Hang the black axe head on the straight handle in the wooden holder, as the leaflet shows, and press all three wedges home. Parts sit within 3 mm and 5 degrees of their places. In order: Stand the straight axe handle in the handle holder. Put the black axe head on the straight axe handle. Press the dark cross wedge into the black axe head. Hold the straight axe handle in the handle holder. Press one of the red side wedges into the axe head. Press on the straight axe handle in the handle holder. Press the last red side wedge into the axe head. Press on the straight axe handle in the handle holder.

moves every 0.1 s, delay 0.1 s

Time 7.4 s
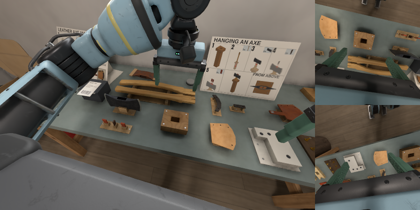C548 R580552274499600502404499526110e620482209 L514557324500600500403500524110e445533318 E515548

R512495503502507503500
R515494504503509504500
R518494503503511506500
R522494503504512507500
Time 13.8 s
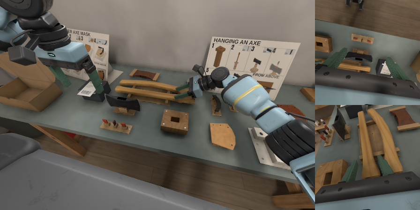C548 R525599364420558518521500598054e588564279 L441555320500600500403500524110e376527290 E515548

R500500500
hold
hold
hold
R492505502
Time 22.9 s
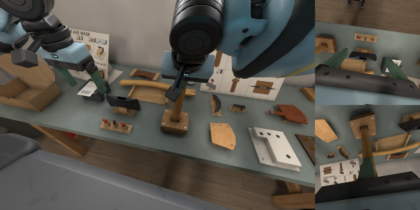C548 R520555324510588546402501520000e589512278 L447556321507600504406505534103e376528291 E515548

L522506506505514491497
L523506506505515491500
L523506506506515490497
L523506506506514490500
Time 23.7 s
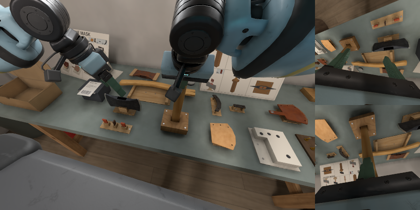C548 R520555324510588546402501520000e589512278 L466561326537592511433518572090e377534293 E515548

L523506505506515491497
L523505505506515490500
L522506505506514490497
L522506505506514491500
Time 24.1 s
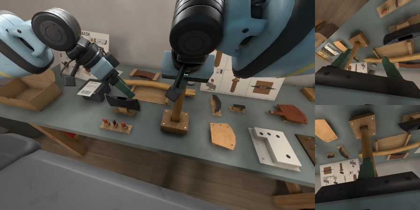C548 R520555324510588546402501520000e589512278 L476564328552585509454519587084e379536295 E515548

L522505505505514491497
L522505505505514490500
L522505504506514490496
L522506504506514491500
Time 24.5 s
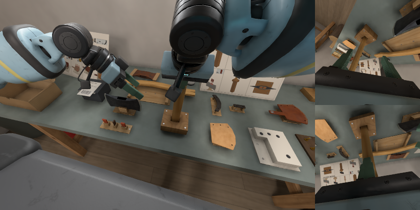C548 R520555324510588546402501520000e589512278 L486566330565576503477516596077e382541298 E515548

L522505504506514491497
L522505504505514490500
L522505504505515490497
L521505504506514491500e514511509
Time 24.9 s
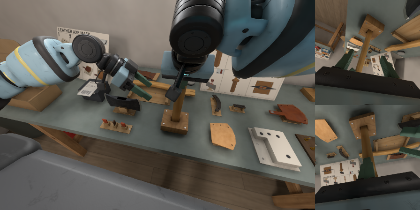C548 R520555324510588546402501520000e589512278 L496568331575566493501510600071e387547302 E515548

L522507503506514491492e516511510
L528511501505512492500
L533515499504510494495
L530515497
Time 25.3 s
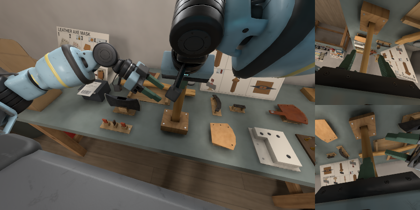C548 R520555324510588546402501520000e589512278 L508573331580558483520501598058e396553307 E515548

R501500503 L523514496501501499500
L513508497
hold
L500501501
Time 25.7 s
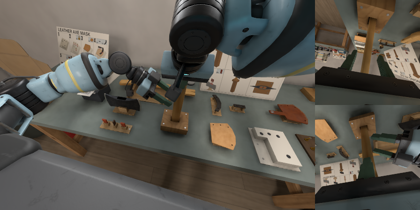C548 R520555324510588546402501520000e589512278 L514576330580558483521500598058e400556309 E515548

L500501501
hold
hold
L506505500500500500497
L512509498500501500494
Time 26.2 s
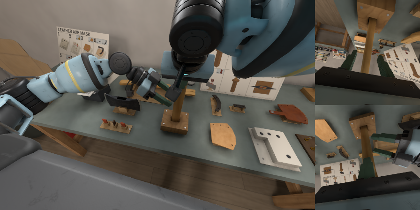C548 R520555324510588546402501520000e589512278 L514577330580558483521500598058e401556309 E515548

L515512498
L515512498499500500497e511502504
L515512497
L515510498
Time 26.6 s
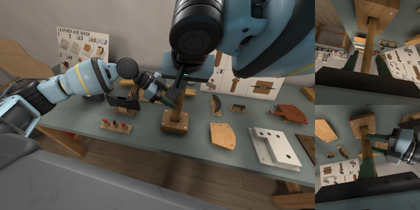C548 R520555324510588546402501520000e588512278 L521582329580557482522500598049e406558311 E515548

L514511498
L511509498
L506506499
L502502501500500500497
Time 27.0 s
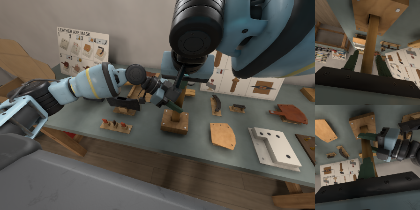C548 R520555324510588546402501520000e588512278 L526586328580557482522501598049e410560312 E515548

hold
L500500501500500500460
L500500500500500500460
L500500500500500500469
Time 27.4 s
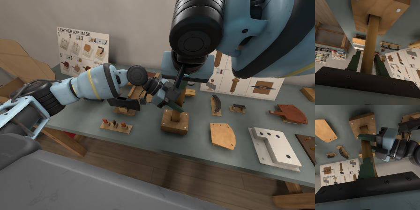C548 R520555324510588546402501520000e589512278 L526586328580557482522501598025e410560312 E515548

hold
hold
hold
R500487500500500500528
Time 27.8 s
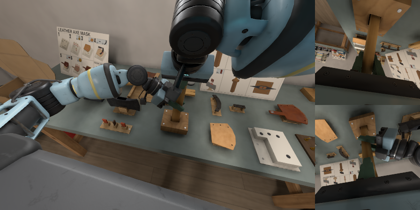C548 R520555324510588546402501520000e589512278 L526586328580557482521502598024e410560312 E515548

R500473498500501500540
R500463498501501500539
R500458500501500501540
R500457502500500501527e494479492
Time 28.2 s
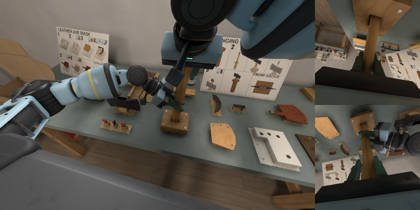C548 R520540323510588547402500521049e587505276 L526586327580557481522502598024e410560312 E515548

R501461505499501500517e493480492
R502471512500501500500
R504483519
R505491522
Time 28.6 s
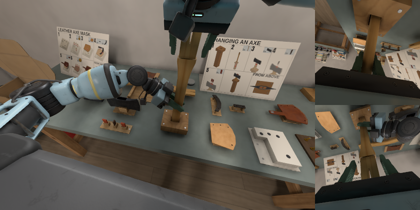C548 R521527328510588546402500522066e584500274 L526586327580557481522502598024e410560312 E515548

R505496520
R502499512
hold
hold
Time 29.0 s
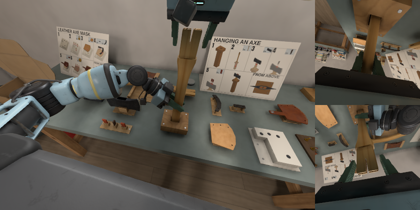C548 R522526333510588546402500522066e582500275 L526586327580557481522502598024e410560312 E515548

hold
R500503497500500500491
R500505494500500500460
R500504495500500500460
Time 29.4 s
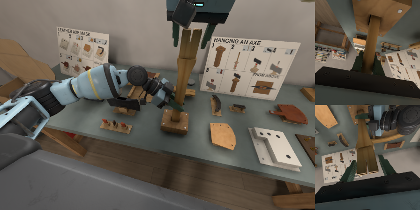C548 R522527332510588546402500522047e583501275 L526586327580557481522502598024e410560312 E515548

R500502498500500500460
R500501500499500500490
R500501500499500500490
R500501500499500500490
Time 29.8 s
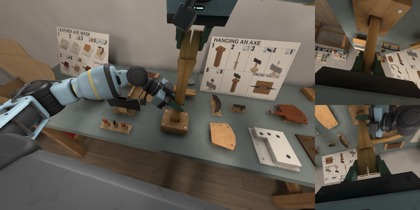C548 R522527332510588547402500522046e583501274 L526587327580558481522501598024e410560312 E515548

hold
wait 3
L500498503501500499522
hold
L500499502
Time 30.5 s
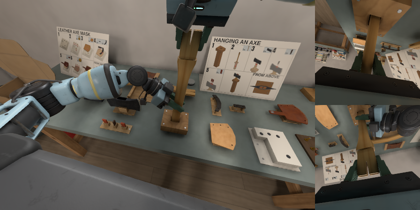C548 R522528332510588546402500522046e583501275 L526586328580557482522501598041e410560312 E515548

hold
L494496500500500500503
L483488503
R499498499500500500500 L474482506501500500504
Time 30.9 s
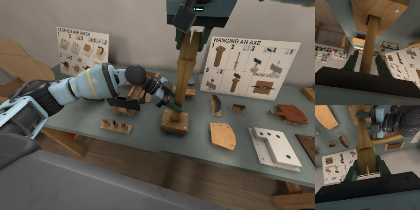C548 R522528332510588546402500522046e583501275 L523584328580557482522501598049e407559311 E515548

L468478507501500501500
R499505498501500500500 L464480509501500505500
R500517497 L461483512502500509500
R500528497501500499500 L463488513503501513500
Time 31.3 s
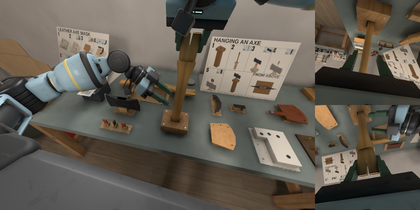C548 R522531331510588547402500522046e585502275 L507575332576563484521500598053e398553308 E515548

R500534498 L467494513503501516500
R500537499 L469497513504500517503
R500538499 L470499513504500517500
R500538499 L470498513504500517500
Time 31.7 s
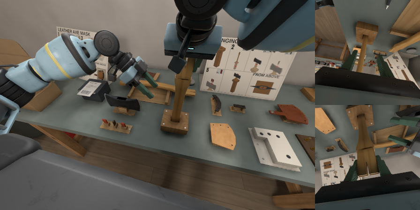C548 R522547331511587548402500522046e587510278 L493573338558580487522500598056e396545308 E515548

R500537499 L471498513504500517500
R500538499 L471498513505501518500
R500538499 L471498513505501517500
R500538500 L469500513504500517500
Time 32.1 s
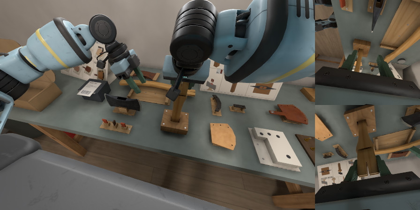C548 R522564331511587548402500522046e589520280 L480572343536593492523499597056e397539308 E515548

R500538500 L466503513504500517500
R500533499 L463509513504500517500
R500523499 L460516513504500517500
R500515499 L462518510504500514500
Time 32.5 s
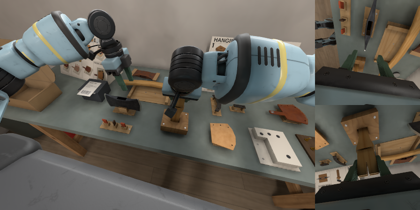C548 R522578331511587548402500522046e589528282 L464576349511599497523500597056e396537308 E515548

R500511499 L470516507503501511500
R500507499 L481511505502500507500
L493505502
hold
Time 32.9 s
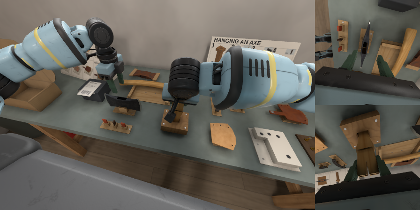C548 R522582331511587548402500522046e589530282 L455581351500600500523500597056e393538306 E515548

R500500500500500500500 L500500500
hold
hold
R500500500500500500518
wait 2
